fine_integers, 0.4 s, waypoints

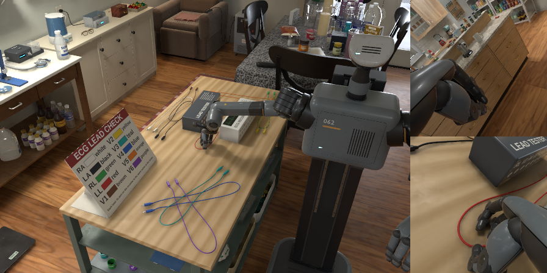R -141 -643 2, 28 -7 -96, -88 -41 -23, 11, tips 17 27 108, 26 65 109, 6 44 75, -13 40 67. L 618 140 426, 16 -10 -98, -84 51 -19, 0, tips 16 -40 123, 24 -52 124, 6 -50 124, -13 -52 121. Base. Camera 1269 -60 1129, -76 -31 -57, -37 93 0
-14105,-64345,246,-25257,16498,-4135,1108,1737,2696,10776,2565,6543,10882,560,4366,7480,-1310,4017,6673,61762,13979,42553,-14812,26542,-2618,0,1616,-4044,12283,2389,-5171,12445,560,-5030,12407,-1299,-5179,12108,0,0,0

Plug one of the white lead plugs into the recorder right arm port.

-5725,-67527,12,-25329,16377,-4127,1144,1737,2661,10691,2560,6592,10876,560,4436,7487,-1311,4018,6705,61797,13935,42532,-14814,26544,-2609,0,1645,-4320,12194,2388,-4915,12358,560,-5016,12350,-1343,-5167,12110,-5,-1,-3
